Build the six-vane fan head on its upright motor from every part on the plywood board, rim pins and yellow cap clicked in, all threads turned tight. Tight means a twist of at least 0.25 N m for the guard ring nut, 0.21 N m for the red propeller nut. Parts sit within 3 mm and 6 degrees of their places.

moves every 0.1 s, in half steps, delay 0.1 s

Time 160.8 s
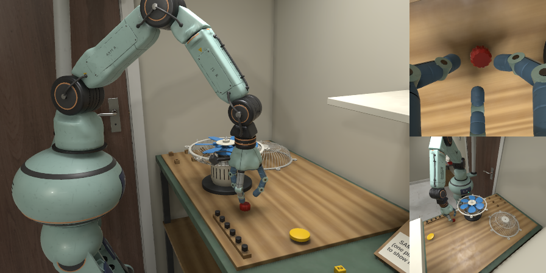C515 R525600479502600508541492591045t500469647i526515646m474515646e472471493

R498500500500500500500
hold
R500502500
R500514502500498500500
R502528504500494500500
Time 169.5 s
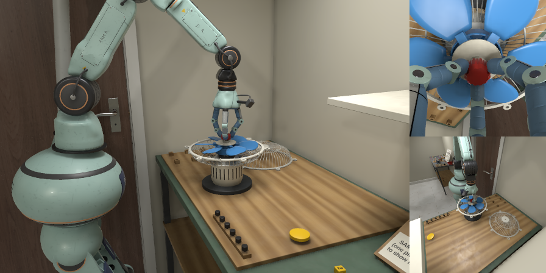C515 R514567526497600499405497469024t500480646i518510646m483510646e450449519

hold
Rt500516492i482489490m519486488
R502498500t500506498i494496498m507495497
Rt500499500i501500500m499500500
Rt500497500i503501500m497501500
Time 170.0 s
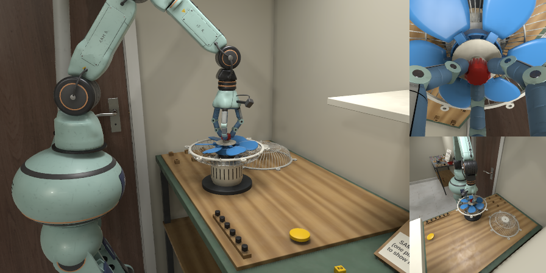C515 R514567526497600499405497470027t500479646i519511646m481511647e450449519

Rt500495500i504502500m496502500
R500500500500492500500t500493500i506503500m494503500
R500502500502456500500t500495500i504502500
R498502500504418500500m497502500
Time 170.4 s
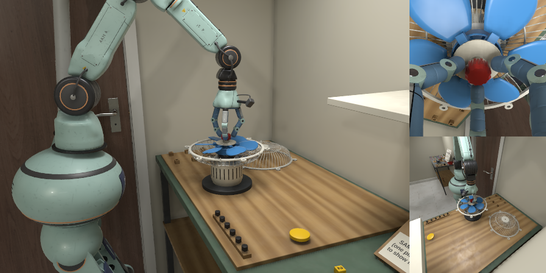C515 R514567526497600499410497456039t500472646i524514646m476513647e450449519

R498502500504400498500
R500500500504396496500
R500500500504396498500
R498502500502396498500
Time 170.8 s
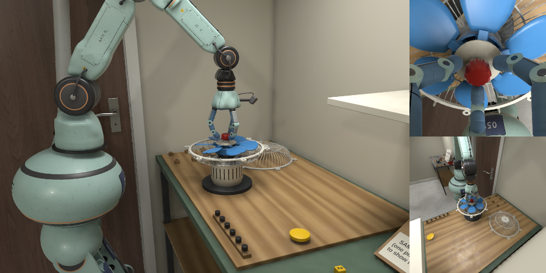C515 R514567526500600500466500406041t500472646i525514646m475514647e449449519

R500502500502396498500
R500500500502396500500
R500500500500396500500
R500500500500398500500
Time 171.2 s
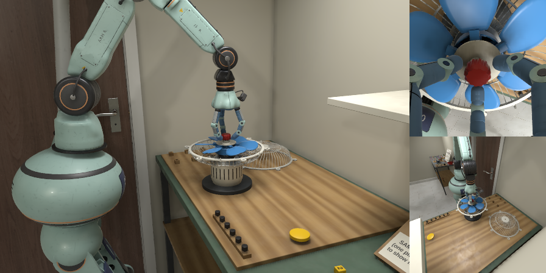C515 R514567526501600500541500409041t500472646i525514646m475514647e449448519

R500500500500396500500
R500500500500394500500
R500500500500394500500
R500500500500396500500
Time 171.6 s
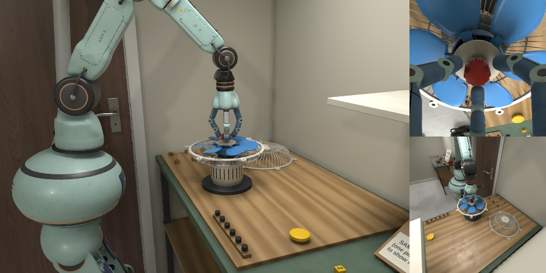C515 R514567526501600500593499464041t500472646i525514646m475514647e449448519

R500500500500396500500
R500500500500398500500
R500500500500396502500
R500500500500396502500
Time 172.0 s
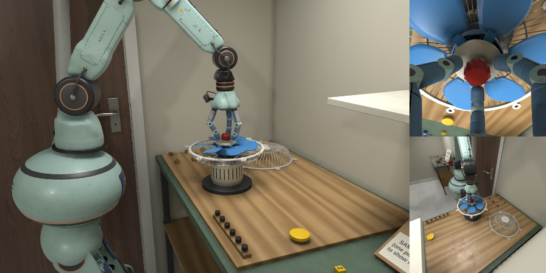C515 R514567526500600500591499541041t500472646i525514646m475514647e449448519

R500500500500396500500
R500500500500396500500
R500500500500396500500
R500500500500396500500
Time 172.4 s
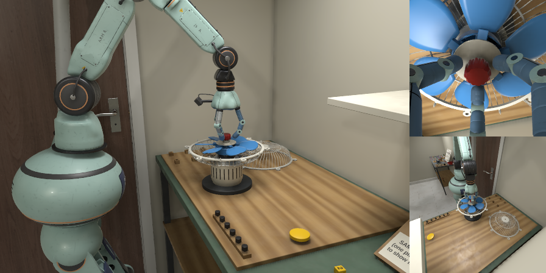C515 R514567526500600500536500593041t500472646i525514646m475514647e449448519

R500500500500396500500
R500500500500396500500
R500500500500396500500
R500500500500394500500
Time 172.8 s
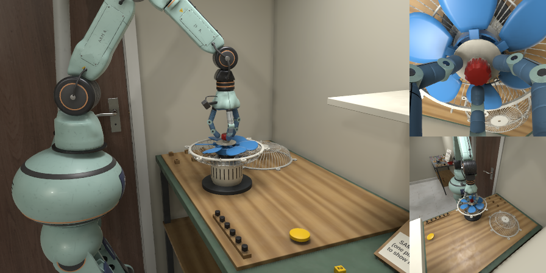C515 R514567526500600500460500591041t500472646i525514646m475514647e449448519

R500500500500396500500
R500500500500398500500
R500500500500398500500
R500500500500404500500
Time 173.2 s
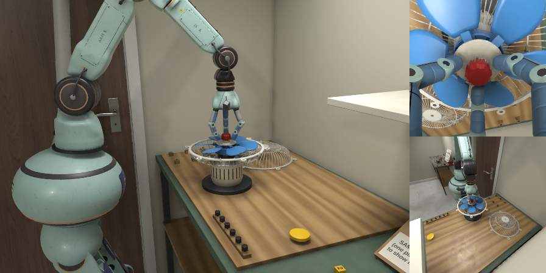C515 R514567526500600500407500537041t500472646i525514646m475514647e449448519

R500500500500438500500
hold
hold
hold
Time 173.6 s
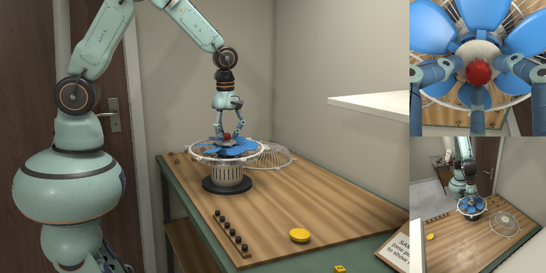C515 R514567526501600500401501510041t500472646i525514646m475514647e449448519

Rt500504500i496498500m505497499
hold
Rt500504500i496498500m505497500
Rt500504500i496498500m504498500
Rt500504500i496498500m504498500
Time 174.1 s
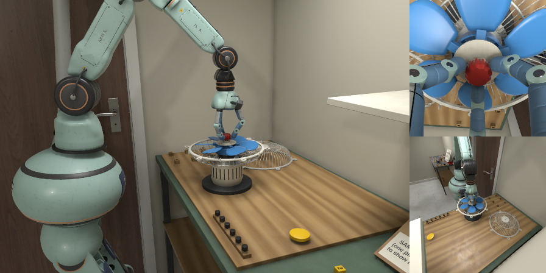C515 R514567526501600500401501511030t500477646i520512646m480511647e449448519

Rt500504500i496498500m504498500
Rt500501500i499499500m501499500
Rt500511495i486492492m515492492
Rt500521489i473485482m527485482
Rt500528483i466480473m534480473
R500498498500522500500i467481475m533481474
